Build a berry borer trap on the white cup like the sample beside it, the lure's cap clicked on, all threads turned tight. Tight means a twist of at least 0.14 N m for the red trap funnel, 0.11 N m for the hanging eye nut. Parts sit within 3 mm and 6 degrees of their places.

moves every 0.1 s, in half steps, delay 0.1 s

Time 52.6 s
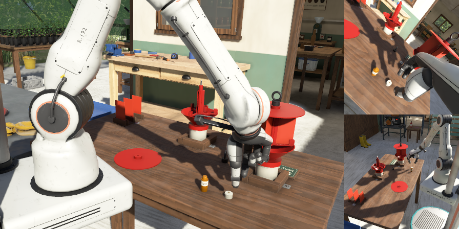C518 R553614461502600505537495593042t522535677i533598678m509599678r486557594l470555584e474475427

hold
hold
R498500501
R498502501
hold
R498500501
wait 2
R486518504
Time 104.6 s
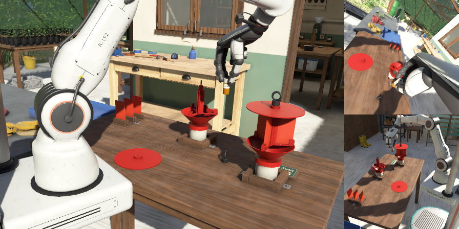C518 R550554527496600504447494584013t521548677i534582678m508582677r486560580l469559573e482482449

R507500610504484498500
R505502594504484498500
R505502585504486498500
R499510577504488498500
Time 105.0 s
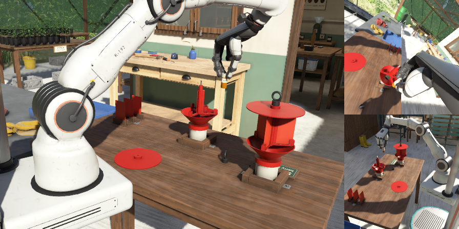C518 R552554552496600504436494576013t521548677i534582678m508582677r486560580l469559573e496500468

R490518570503490501500
R485520566503490501500
R476532563502490499500
R457554565502490499500
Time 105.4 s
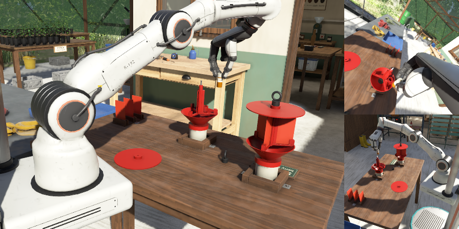C518 R550558565495600504430494571013t521548677i534582678m508582677r486560580l469559573e500513477

R448566556502492499500
R456564535502494499500
R469552514t503517495i498491497m500493498r500501499
R482542499
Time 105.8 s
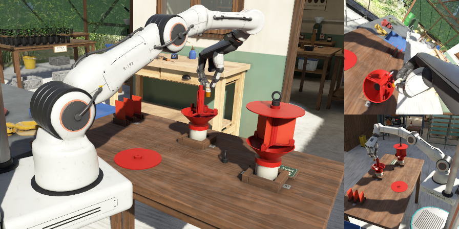C518 R540573575495600503426494567013t521548677i534582678m508582677r486560580l469559573e497516483

R490526493
R496512495
R498502496
Rt502511497i498493498m500495498
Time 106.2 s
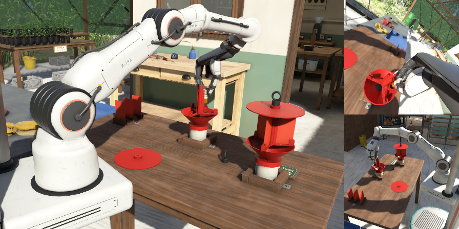C518 R538578575495600504426494568013t522549677i534582678m508583678r486561579l469559572e495512482

hold
hold
Rt501512497i499492497
hold
